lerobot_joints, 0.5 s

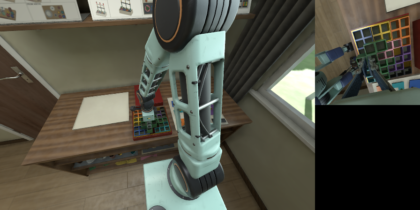R joints -12 21 9 135 -7 24 -64, 347 114 117, 1 1 -100, 100 0 1, 6. Torso joints 382. Base. Camera -4 121 734, 63 -12 -77, -18 -98 0
{"j1.pos": -11.7, "j2.pos": 20.7, "j3.pos": 8.5, "j4.pos": 135.1, "j5.pos": -6.7, "j6.pos": 24.1, "j7.pos": -64.2, "grip.pos": 4, "t1.pos": 381.6, "forward.pos": 0.0, "left.pos": 0.0, "turn_left.pos": 0.0}

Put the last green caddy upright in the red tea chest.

{"j1.pos": -11.8, "j2.pos": 20.6, "j3.pos": 8.5, "j4.pos": 135.1, "j5.pos": -6.8, "j6.pos": 24.1, "j7.pos": -64.1, "grip.pos": 0, "t1.pos": 381.6, "forward.pos": 0.6, "left.pos": -18.4, "turn_left.pos": 0.0}
